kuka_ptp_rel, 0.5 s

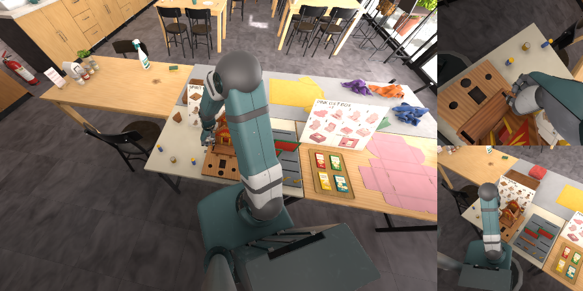R joints -9 31 119 28 -60, 449 38 154, -20 -56 -81, 30 75 -59, 0, tips 19 59 115, 23 74 99, 5 75 105. Torso joints 726. Base. Head -17 58. Camera 6 152 864, 51 -15 -85, -29 -96 0

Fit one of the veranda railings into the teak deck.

PTP_REL {A1 1.13, A2 2.52, A3 0.19, A4 -2.75, A5 -0.20}
GRIP(0.0)
